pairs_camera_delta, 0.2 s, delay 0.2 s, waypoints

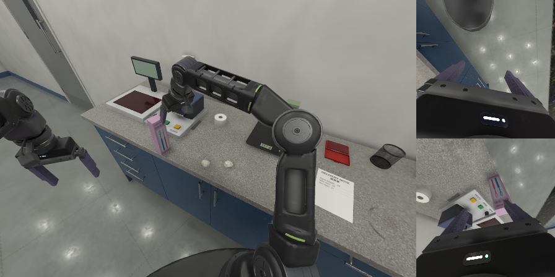R -149 -102 710, -32 37 87, -75 46 -47, 98. L -424 122 523, 0 72 69, -96 18 -19, 110. Camera 669, 0 -72 -70

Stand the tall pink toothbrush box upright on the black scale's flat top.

R: position x=-58 y=+8 z=-5 rotation rx=+0.2 ry=-5.0 rz=-4.5 | L: position x=+0 y=+0 z=+0
